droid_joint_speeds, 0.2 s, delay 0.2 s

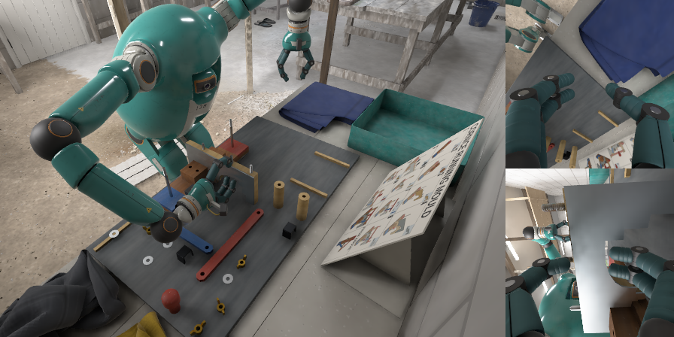R joints 41 95 -51 93 15 74 -130, 426 -303 101, 15 99 0, -1 0 -100, 45, tips 0 -32 129, 12 30 131, -12 30 130. L joints 149 67 -102 116 -61 78 105, 427 118 198, 0 0 -100, 84 55 0, 40, tips 0 30 146, 12 -28 147, -12 -28 147. Torso joints 379. Base. Camera 785 -827 686, -36 65 -67, 88 47 -2

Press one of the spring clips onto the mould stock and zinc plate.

[0.15, 0.19, 0.12, -0.09, -0.14, 0.32, 0.26, 0.65, 0.000, 0.000, 0.000, 0.000, 0.000, 0.000, 0.000, 0.000, 0.000, 0.00, 0.00, 0.00, -0.01, 0.00, 0.00, -0.01, 0.68, 0.000, 0.000, 0.000, 0.000, 0.000, 0.000, 0.000, 0.000, 0.000, 0.000, 0.000, 0.000, 0.00]
